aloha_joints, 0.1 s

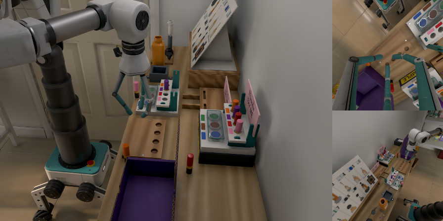R joints 77 74 -83 134 84 -89 41, 421 -309 974, 0 1 -100, 94 33 0, 33, tips 0 -23 199, 20 11 199, -20 12 199. Torso joints 417. Base. Camera 572 -964 1486, -8 79 -61, 99 10 1
[1.350, 1.296, -1.440, 2.344, 1.461, -1.545, 0.711, 0.19, 0.000, -0.023, 0.199, 0.020, 0.011, 0.199, -0.020, 0.012, 0.199, 0.417, 0.000, 0.000, 0.000]

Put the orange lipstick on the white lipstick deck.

[1.319, 1.447, -1.434, 2.323, 1.458, -1.506, 0.466, 0.19, 0.000, -0.023, 0.199, 0.020, 0.011, 0.199, -0.020, 0.012, 0.199, 0.417, 0.000, 0.000, 0.000]
